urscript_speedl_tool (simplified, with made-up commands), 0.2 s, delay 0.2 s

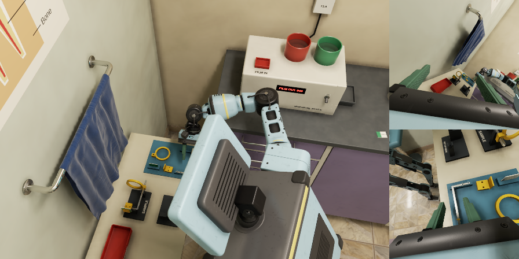R -49 1372 800, -11 79 -60, -98 1 19, 43. L -297 1088 86, -33 7 94, 90 -29 33, 110. Base. Camera 1426, -2 82 57, 100 2 0

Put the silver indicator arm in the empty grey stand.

right: speedl(in_tool([-0.008, 0.000, 0.061, 0.00, 0.00, 0.00]), a=5)
right: rq_move(185)
left: speedl(in_tool([0.000, 0.000, 0.000, 0.00, 0.00, 0.00]), a=5)
left: rq_move(0)
set_base([0.000, 0.000, 0.00])
